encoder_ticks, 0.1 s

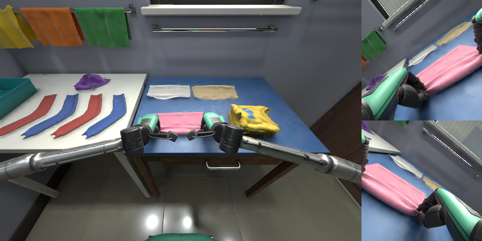R joints 66 51 -77 121 9 -66 81, 548 -100 773, 31 8 -95, 95 2 31, 1, tips 16 35 126, 21 52 126, 2 52 126, -12 47 122, -28 49 109. L joints 69 50 -82 122 8 -70 85, 541 99 773, 31 -6 -95, -95 -2 -31, 1, tips 16 -37 125, 20 -53 126, 3 -53 126, -12 -47 122, -28 -49 109. Torso joints 164. Base. Head 0 33. Camera 187 0 1205, 69 0 -72, 0 -100 0
2797,2623,1170,3423,2147,1293,2967,1,16,35,126,21,52,126,2,52,126,-12,47,122,-28,49,109,2838,2616,1118,3435,2139,1250,3017,1,16,-37,125,20,-53,126,3,-53,126,-12,-47,122,-28,-49,109,164,0,0,2048,2047,2424

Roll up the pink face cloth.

2806,2617,1175,3414,2179,1283,2954,0,20,77,104,18,28,114,5,39,119,-12,48,122,-28,49,109,2845,2614,1124,3427,2173,1251,3002,0,20,-76,104,19,-31,115,5,-40,119,-12,-48,121,-28,-49,109,164,0,0,2048,2047,2424
